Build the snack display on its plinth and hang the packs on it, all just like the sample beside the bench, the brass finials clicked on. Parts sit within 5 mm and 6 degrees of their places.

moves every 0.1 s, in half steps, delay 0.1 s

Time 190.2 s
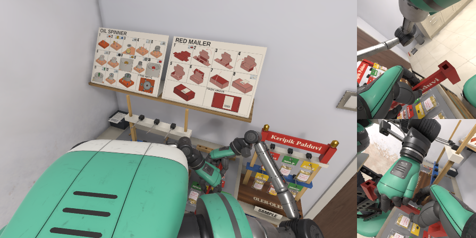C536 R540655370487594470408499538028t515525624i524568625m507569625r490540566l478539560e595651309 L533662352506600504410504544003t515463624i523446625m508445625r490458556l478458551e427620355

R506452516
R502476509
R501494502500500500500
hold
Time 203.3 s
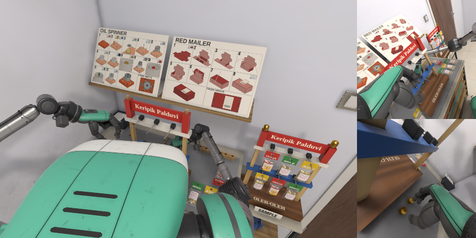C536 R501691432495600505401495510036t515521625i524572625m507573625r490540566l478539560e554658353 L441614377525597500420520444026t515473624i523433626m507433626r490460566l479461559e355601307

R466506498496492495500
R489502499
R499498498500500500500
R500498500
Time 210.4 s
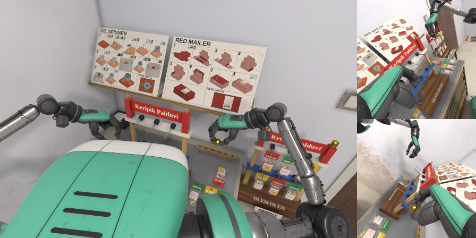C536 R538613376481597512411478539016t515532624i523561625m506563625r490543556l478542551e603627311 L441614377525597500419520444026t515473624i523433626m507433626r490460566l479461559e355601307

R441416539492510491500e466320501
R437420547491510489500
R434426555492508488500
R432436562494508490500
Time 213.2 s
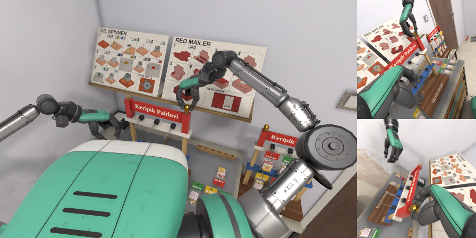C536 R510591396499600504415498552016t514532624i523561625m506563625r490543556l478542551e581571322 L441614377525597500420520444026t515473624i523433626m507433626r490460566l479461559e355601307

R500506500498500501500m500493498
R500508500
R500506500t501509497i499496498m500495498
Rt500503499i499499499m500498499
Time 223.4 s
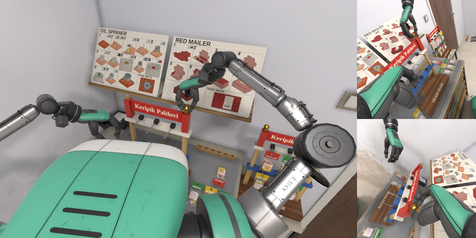C536 R510592396499600500415499552016t515533624i523563625m506564625r490542556l478542551e581572324 L441614377525597500420520444026t515473624i523433626m507433626r490460566l479461559e355601307

Rt500499500i500501500m500501500
Rt500499500i500502500m500501500
R500500500t500498500i500502500m500502500
Rt500498500i500503500m500503500
Ri500501500
Rm500500499
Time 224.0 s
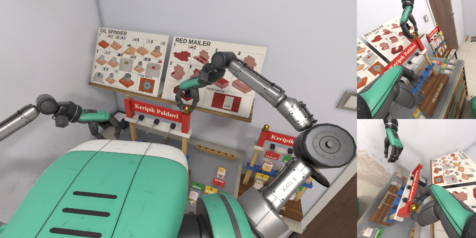C536 R510592396499600500415499552021t515530624i524566625m506567625r490542556l478542551e581572324 L441614376525597500420520444026t515473624i523433626m507433626r490460566l479461559e355601307

Rm500499500
Rm500499500
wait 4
R500478500t500495500i500503500m500503500r500499502l500499501
R502454499t500494500i500504500r500500504l501498503
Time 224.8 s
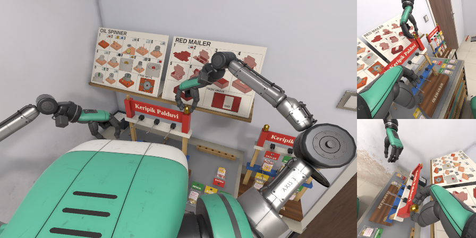C536 R510592396499600500415499552023t515529624i524566625m506567625r490542556l478542551e581572325 L441614376525597500420520444026t515473624i523433626m507433626r490460566l479461559e355601307

R505438496i500504500m500503500r500499503l501498506
R512436489502498499500t500497500i500503500r500499506l500500504e489490502
R542468472504494499500m500501500l500499503e525520489
R573508452507490499500t500498500i500502500m500502500r500499505l500500502e560550469
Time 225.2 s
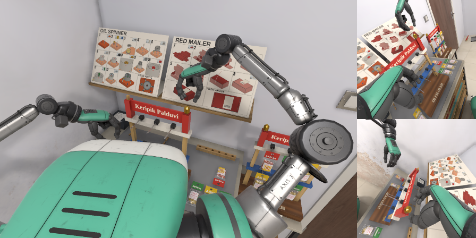C536 R512579395500600501414499552033t515523624i524571625m506571625r490541562l478540556e578569325 L441614377525597500420520444026t515473624i523433626m507433626r490460566l479461559e355601307

R587538445508490501500r500500502e575572458
R584554448507492499500r500500502l501500502e572586461
R575566453507492499500
R568574456507490499500
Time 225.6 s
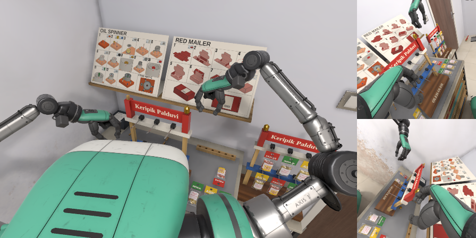C536 R530589384499600508411496546036t515522624i524572625m506572625r490540565l479540558e593584317 L441614376525597500419520444026t515473624i523433626m507433626r490460566l479461559e355601307

R565582462507490502500
R563586466505492503500l500500501
R559590470505490503500
R554594474505490503500
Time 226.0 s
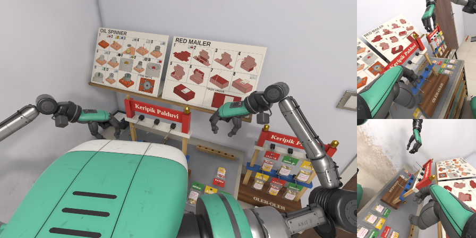C536 R544607376497599513409492539036t515521624i524572625m506572625r490540566l479539559e603611311 L441614377525597500420520444026t515473624i523433626m507433626r490460566l479461559e355601307

R548598479504490502500
R541602486504490502500e478614469
R532604494503490503500e474596461
R524606500503488503500e472580458
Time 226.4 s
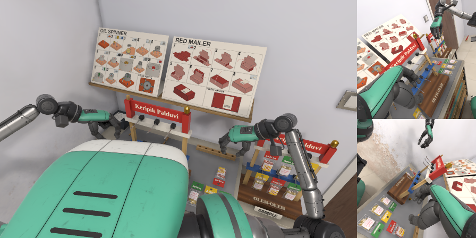C536 R554629372493598517406488532036t515521624i524572625m506572625r490540566l479539560e601640305 L441614377525597500420520444026t515473624i523433626m507433626r490460566l479461559e355601307

R515608511503488503500e473564463
R506608519503488503500e476548470
R491604529500488503500
R478598538500490503500
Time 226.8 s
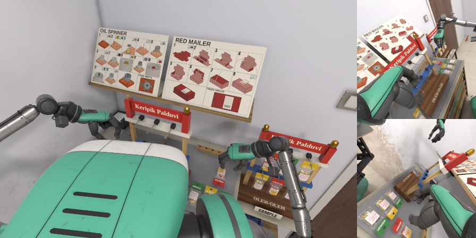C536 R556653375488598518404484523036t515521624i524572625m506572625r490540566l479539560e595655297 L441614376525597500420520444026t515473624i523433626m507433626r490460566l479461559e355601307

R467592547498490501500
R455584555497490500500
R445572562497490500500
R439564567497492497500
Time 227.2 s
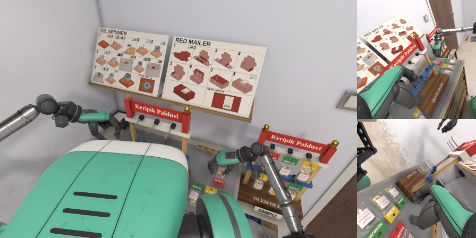C536 R548673386486598514402484516036t515521624i524572625m506572625r490540566l479539560e594656300 L441614376525597500420520444026t515473624i523433626m507433626r490460566l479461559e355601307

R434554571496494495500
R428544573496494495500e464514590
R424536574496494495500
R420528575496494495500
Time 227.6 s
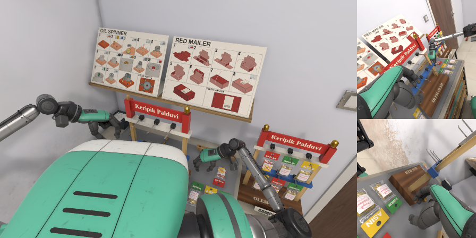C536 R533684401489599509401488510036t515521624i524572625m506572625r490540566l479539560e591654318 L441614377525597500419520444026t515473624i523433626m507433626r490460566l479461559e355601307

R418522577495496494500
R416514577493496492500
R414510578494496490500
R417508572495496491500
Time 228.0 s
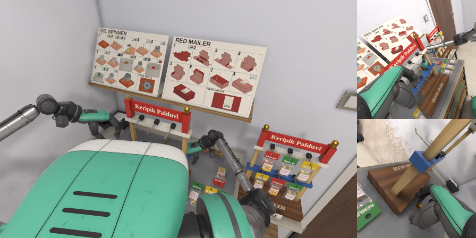C536 R515690417494600503400494506036t515521624i524572625m506572625r490540566l479539560e574659338 L441614377525597500420520444026t515473624i523433626m507433626r490460566l479461559e355601307

R435508557496496493500
R456506538498498494500
R480502520
hold
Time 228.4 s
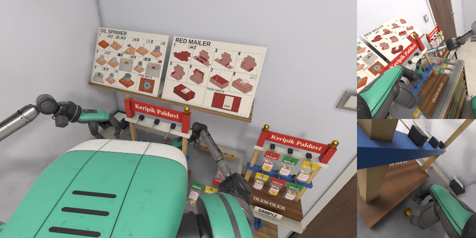C536 R503692427499600499400499503036t515521624i524572625m506572625r490540566l479539560e557656353 L441614377525597500420520444026t515473624i523433626m507433626r490460566l479461559e355601307

hold
hold
hold
hold
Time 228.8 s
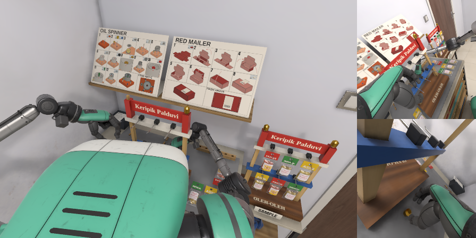C536 R503692427499600500400499503036t515521624i524572625m506572625r490540566l479539560e556656353 L441614376525597500420520444026t515473624i523433626m507433626r490460566l479461559e355601307

hold
R501498502
hold
hold
hold
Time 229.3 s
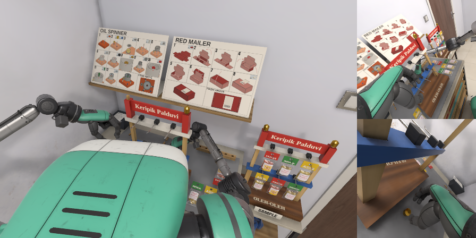C536 R503692428499600500400499503036t515521624i524572625m506572625r490540566l479539560e556656353 L441614376525597500420520444026t515473624i523433626m507433626r490460566l479461559e355601307

R500514500
R503530500
R504538499
R503538497
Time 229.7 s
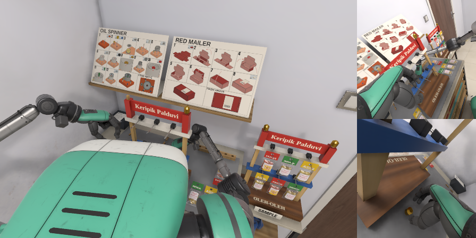C536 R504696428499600500400499503036t515521624i524572625m506572625r490540566l479539560e556656353 L441614376525597500420520444026t515473624i523433626m507433626r490460566l479461559e355601307

R502534499500500497500
R500526500
R499512498500500500500
R499504498
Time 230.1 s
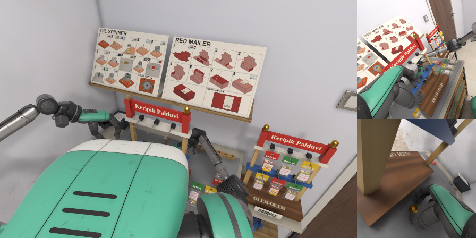C536 R504703428500600500400500503036t515521624i524572625m506572625r490540566l479539560e555658352 L441614377525597500420520444026t515473624i523433626m507433626r490460566l479461559e355601307

hold
Rt500503500i500498500m500498500
Rt500505500i500496500m500496500
Rm500496500
Rt500504500i500496500m500496500
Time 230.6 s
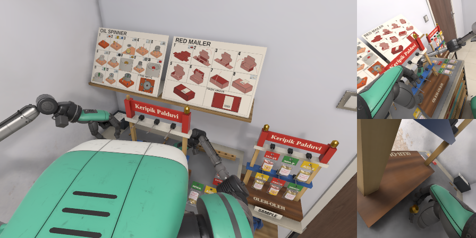C536 R504703428500600500400500503030t515525624i524569625m506570625r490540566l479539560e555658352 L441614377525597500420520444026t515473624i523433626m507433626r490460566l479461559e355601307

Rt500504500i500496500m500496500
Rt500504500i500496500m500496500
Rt500504500i500496500m500496500
Rt500504500i500496500m500496500
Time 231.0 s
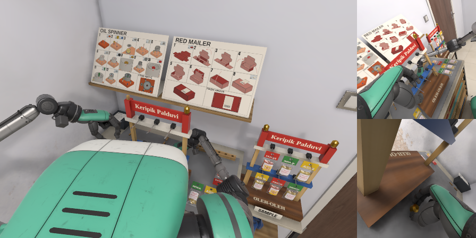C536 R504703428500600500400500503021t515529624i524565625m506565625r490540566l479539560e555658352 L441614377525597500420520444026t515473624i523433626m507433626r490460566l479461559e355601307

Rt500499500i500496500m500498500
Ri500496500m500501500
Ri500495500
Ri500495500
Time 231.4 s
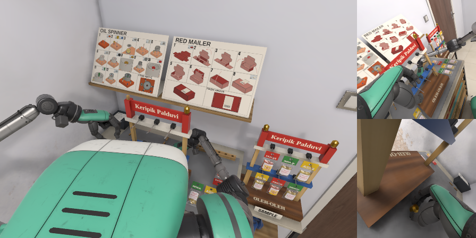C536 R504703428500600500400500503019t515528625i524560625m506564625r490540566l479539560e555658352 L441614376525597500420520444026t515473624i523433626m507433626r490460566l479461559e355601307

Rt500505499i499500499m500498499
Rt501509498i499500499m500496499r500500497l500500498
Rt501508498
Rt501505499i500498500r500500497l501500497
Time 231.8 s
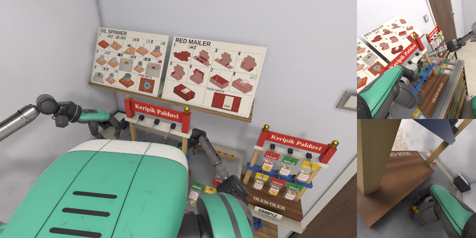C536 R504703428500600500400500503017t515530624i523560625m506564625r490540565l478539559e555658352 L441614377525597500420520444026t515473624i523433626m507433626r490460566l479461559e355601307

Rt500505499i500496499m500496499r500500497
Rt500506499r500500497l501501498
Rr500500497l500500498
Rt500508498i499497499m500496499r500500497l500500498
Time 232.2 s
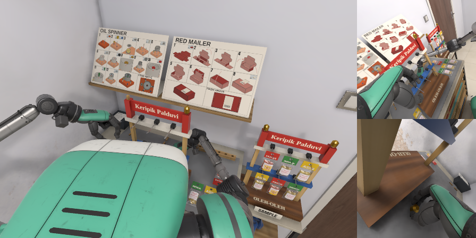C536 R504703428500600500400500503016t515530624i524559625m506563625r490540561l479540556e555658352 L441614377525597500420520444026t515473624i523433626m507433626r490460566l479461559e355601307

Rl500500498
hold
Rr500501498l500501498
R500496500
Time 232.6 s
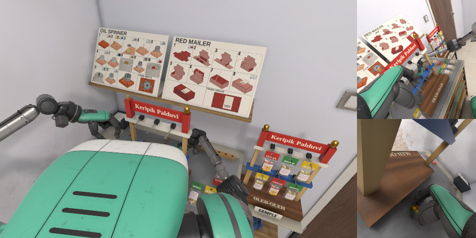C536 R504703428500600500400500503016t515531624i524559625m506563625r490540559l478540554e555658352 L441614376525597500420520444026t515473624i523433626m507433626r490460566l479461559e355601307

R502476499
R506454495500502500500t501508498m500495498r500501499l500501499
R524438476503506500500l500501499
R547432456504510502500i499496499r500501499
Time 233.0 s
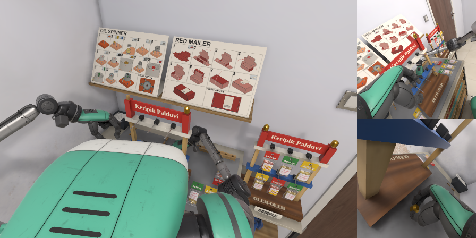C536 R505696427500600500400500505016t515531624i524559625m506563625r490541557l478541552e557658352 L441614377525597500420520444026t515473624i523433626m507433626r490460566l479461559e355601307

R566436442507510502500t501509498r499501499
R575442437507512502500t501510498m500494498
R576444438505514503500t501511497i499495498r500501499
R575438445504514505500
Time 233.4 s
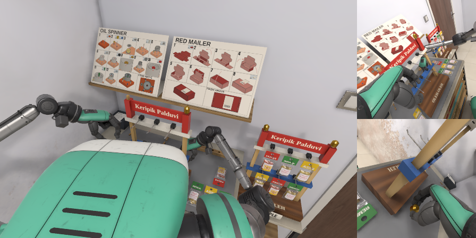C536 R519683415499600506401498514015t515531624i523559625m506563625r490542556l478542551e574658340 L441614376525597500420520444026t515473624i523433626m507433626r490460566l479461559e355601307

R567426458505516506500
R556412473504518507500
R533400489501518507500e532460488
R510394505500518506500
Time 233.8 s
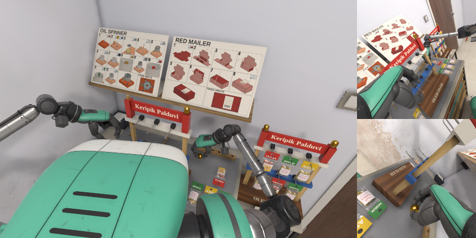C536 R532666407495599511404493526015t515531624i523559625m507563625r490543556l478542551e588652328 L441614376525597500420520444026t515473624i523433626m507433626r490460566l479461559e355601307

R483394517498516504500
R464398526498514504500
R450404528498512504500
R441410527497510503500
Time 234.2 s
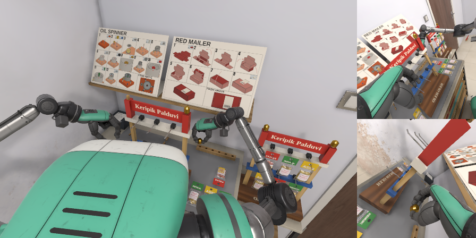C536 R527643411493599510408489537015t515531624i523559625m507563625r490543556l478542551e586645336 L441614377525597500420520444026t515473624i523433626m507433626r490460566l479461559e355601307

R433414527498510501500t500510497i500496499m499493497
R430416527498508501500
R426420525497508500500
R422422523497506500500
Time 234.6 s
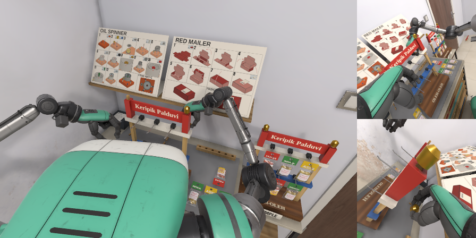C536 R513625417492599508410490543015t515531624i524559625m506563625r490543556l478542551e575637352 L441614377525597500419520444026t515473624i523433626m507433626r490460566l479461559e355601307

R416426520497506500500
R415428518497506500500
R413430515499506498500
R411434511499504498500
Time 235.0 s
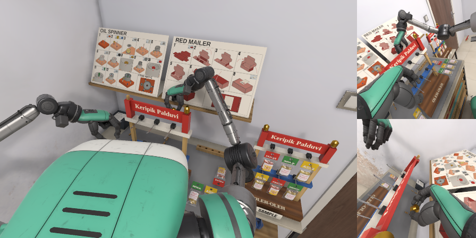C536 R495609421494600505412492547015t515531624i524559625m506563625r490543556l478542551e559625364 L441614377525597500420520444026t515473624i523433626m507433626r490460566l479461559e355601307

R409438511499504498500
R407440509499504498500
R405442506497504497500
R402444503497504497500e420414490 Le501500502
